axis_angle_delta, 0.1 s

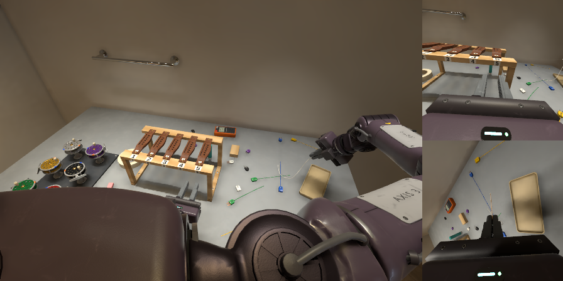R 526 -626 147, 53 19 -83, -65 -54 -53, 1. L 446 -147 138, 93 -36 -8, -36 -93 0, 24. Base. Camera 11 -161 701, 76 -9 -64, -12 -99 0

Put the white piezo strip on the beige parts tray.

right position: -1.5 -1.7 -3.6; rotation: -0.74 -0.47 -0.47 0.2; gripper: 0.3
left position: 0.0 0.0 0.0; rotation: -0.14 -0.93 -0.34 0.1
base: 0.0 0.0 0.0
